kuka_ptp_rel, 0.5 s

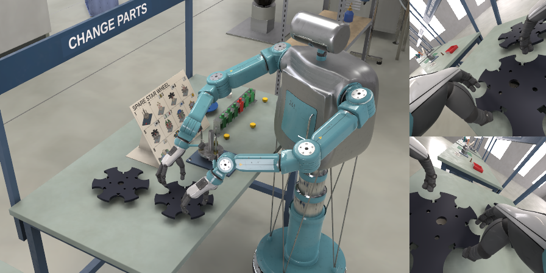R joints 76 15 -86 56 52 -47 55, 660 -84 67, 0 18 -98, 100 0 0, 64, tips 15 8 125, 21 86 126, 4 86 125. L joints 72 16 -79 56 48 -50 53, 660 93 66, 0 -17 -99, -100 -1 0, 64, tips 15 -7 124, 22 -86 125, 4 -86 125. Torso joints 370. Base. Camera 1390 1434 1348, -42 -73 -54, -87 49 1

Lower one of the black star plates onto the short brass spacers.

R: PTP_REL {A1 -1.65, A2 -1.03, A3 -0.36, A4 -2.35, A5 -0.77, A6 1.93, A7 -0.31}
R: GRIP(63.9)
L: PTP_REL {A1 -0.71, A2 -1.05, A3 -2.02, A4 -2.85, A5 0.45, A6 3.02, A7 0.15}
L: GRIP(64.5)
